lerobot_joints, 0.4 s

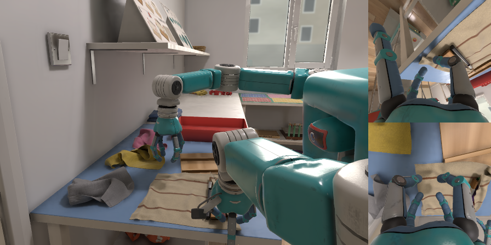R joints 96 32 -78 72 95 -87 -73, 550 -86 77, 1 0 -100, -67 74 0, 44, tips 0 -29 123, 29 0 123, 0 28 123, -28 0 123. L joints 74 67 -73 128 -89 58 72, 365 142 28, -2 -42 -91, 100 -5 0, 20, tips 0 18 123, 92 0 112, 0 -16 122, -92 0 112. Torso joints 297. Base. Camera 405 646 371, 12 -96 -24, -99 -13 0
{"right_j1.pos": 96.0, "right_j2.pos": 32.4, "right_j3.pos": -77.8, "right_j4.pos": 71.9, "right_j5.pos": 95.1, "right_j6.pos": -87.0, "right_j7.pos": -73.3, "right_grip.pos": 35, "right_thumb_x.pos": 0.0, "right_thumb_y.pos": -28.7, "right_thumb_z.pos": 123.0, "right_index_x.pos": 28.5, "right_index_y.pos": 0.0, "right_index_z.pos": 123.0, "right_middle_x.pos": 0.0, "right_middle_y.pos": 28.5, "right_middle_z.pos": 122.9, "right_ring_x.pos": -28.4, "right_ring_y.pos": 0.0, "right_ring_z.pos": 123.0, "left_j1.pos": 73.8, "left_j2.pos": 66.7, "left_j3.pos": -72.8, "left_j4.pos": 128.2, "left_j5.pos": -89.4, "left_j6.pos": 58.2, "left_j7.pos": 72.0, "left_grip.pos": 16, "left_thumb_x.pos": 0.0, "left_thumb_y.pos": 17.8, "left_thumb_z.pos": 122.8, "left_index_x.pos": 92.3, "left_index_y.pos": 0.0, "left_index_z.pos": 112.0, "left_middle_x.pos": 0.0, "left_middle_y.pos": -16.0, "left_middle_z.pos": 122.2, "left_ring_x.pos": -91.9, "left_ring_y.pos": 0.0, "left_ring_z.pos": 112.3, "t1.pos": 296.5, "forward.pos": 0.0, "left.pos": 0.0, "turn_left.pos": 0.0}

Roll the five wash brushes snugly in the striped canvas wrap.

{"right_j1.pos": 96.0, "right_j2.pos": 32.4, "right_j3.pos": -77.8, "right_j4.pos": 71.9, "right_j5.pos": 95.1, "right_j6.pos": -87.0, "right_j7.pos": -73.3, "right_grip.pos": 35, "right_thumb_x.pos": 0.0, "right_thumb_y.pos": -28.8, "right_thumb_z.pos": 123.0, "right_index_x.pos": 28.7, "right_index_y.pos": 0.0, "right_index_z.pos": 123.0, "right_middle_x.pos": 0.0, "right_middle_y.pos": 28.6, "right_middle_z.pos": 122.9, "right_ring_x.pos": -28.5, "right_ring_y.pos": 0.0, "right_ring_z.pos": 123.0, "left_j1.pos": 72.8, "left_j2.pos": 65.7, "left_j3.pos": -73.6, "left_j4.pos": 128.0, "left_j5.pos": -91.5, "left_j6.pos": 57.7, "left_j7.pos": 72.2, "left_grip.pos": 23, "left_thumb_x.pos": 0.0, "left_thumb_y.pos": 21.5, "left_thumb_z.pos": 123.0, "left_index_x.pos": 95.8, "left_index_y.pos": 0.0, "left_index_z.pos": 108.4, "left_middle_x.pos": 0.0, "left_middle_y.pos": -21.0, "left_middle_z.pos": 123.3, "left_ring_x.pos": -95.8, "left_ring_y.pos": 0.0, "left_ring_z.pos": 108.4, "t1.pos": 296.5, "forward.pos": 0.1, "left.pos": 0.0, "turn_left.pos": 0.0}
